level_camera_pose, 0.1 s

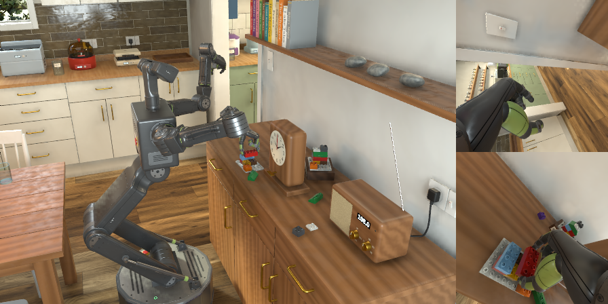R 92 813 1792, 3 99 -12, 93 1 35, 39, tips 15 10 125, 15 84 126, 6 45 63, -10 43 56, -22 42 51. L -76 584 2434, -26 79 55, -91 -1 -42, 26, tips 15 -18 124, 15 -75 126, 7 -43 74, -10 -40 66, -22 -39 59. Base. Camera 888, -1 41 91, 100 2 0
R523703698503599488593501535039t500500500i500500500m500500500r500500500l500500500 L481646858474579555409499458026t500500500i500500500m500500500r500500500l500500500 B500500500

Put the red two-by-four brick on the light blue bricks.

R523704698503599489593501535024t501516499i501485499l501499501 L481646859474579556409499458026
